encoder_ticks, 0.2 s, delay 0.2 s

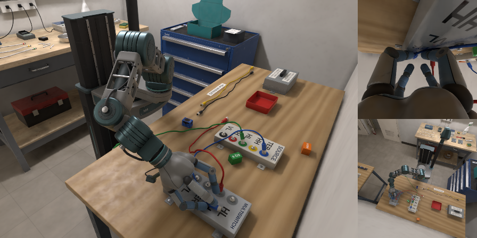R joints -9 72 47 83 -59 27 -92, 658 -257 61, 71 29 -64, 16 83 54, 32, tips 0 -25 158, 26 0 157, 0 25 157, -26 0 158. Torso joints 583. Base. Camera 817 -604 583, -49 64 -58, 78 62 2
1947,2873,2588,2995,1380,2353,1005,32,0,-25,158,26,0,157,0,25,157,-26,0,158,583,0,0,2048

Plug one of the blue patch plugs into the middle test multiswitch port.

1950,2859,2593,2985,1382,2351,1012,32,0,-25,157,26,0,157,0,26,157,-26,0,158,583,0,0,2048
